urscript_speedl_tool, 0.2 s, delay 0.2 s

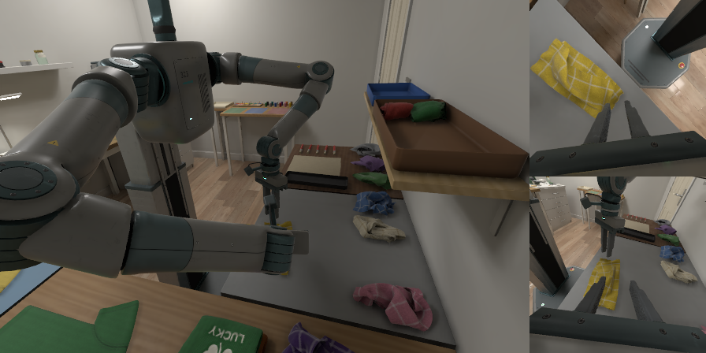R 27 462 539, 12 58 81, 99 -2 -13, 56. L -4 563 783, -2 100 -6, -62 4 79, 33. Camera 1377, -2 46 89, 100 5 0

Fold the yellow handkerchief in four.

speedl(in_tool([0.035, 0.052, -0.003, -0.18, 0.56, 0.11]), a=5) # right
rq_move(132) # right
speedl(in_tool([0.017, 0.014, 0.013, -0.03, -0.09, 0.22]), a=5) # left
rq_move(180) # left
